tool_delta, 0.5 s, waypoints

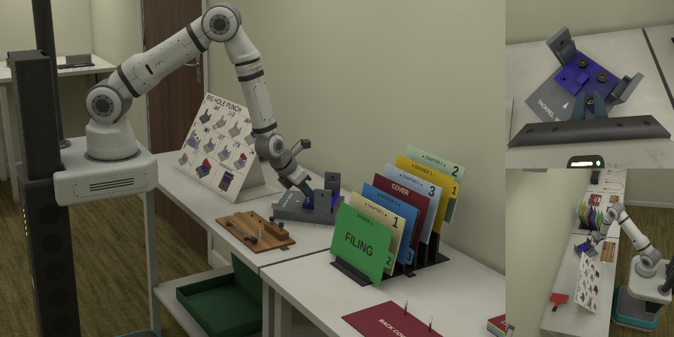R 173 774 1903, 55 78 28, 45 0 -89, 13. Base. Camera 850, 0 34 94, 100 0 0

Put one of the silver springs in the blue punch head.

R499500501500499500515 B500500500
